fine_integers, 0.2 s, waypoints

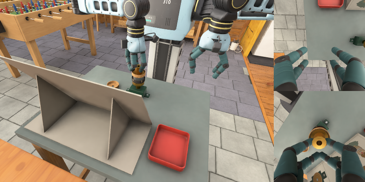R 418 30 141, -1 0 -100, 66 75 -1, 23, tips 19 -20 130, 19 20 130, -19 5 126, -19 -5 125. L 380 283 189, 0 0 -100, 11 -99 0, 57, tips 19 37 131, 19 -37 131, -19 -37 131, -19 36 131. Base. Camera 900 278 458, -70 -34 -63, -46 89 3
41764,2984,14095,-11064,-29365,75,2308,1860,-1962,13025,1857,1966,13034,-1857,527,12550,-1857,-541,12547,37990,28314,18856,31341,1666,-66,5688,1856,3656,13098,1857,-3652,13082,-1857,-3651,13082,-1857,3635,13085,0,0,0

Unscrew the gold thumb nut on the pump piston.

42070,3487,14043,-6200,-30762,103,967,1860,-1862,13025,1857,2066,13034,-1857,427,12550,-1857,-641,12547,37972,28297,18874,31338,1665,-53,5685,1856,3643,13071,1857,-3687,13084,-1857,-3686,13084,-1857,3669,13087,3,2,0
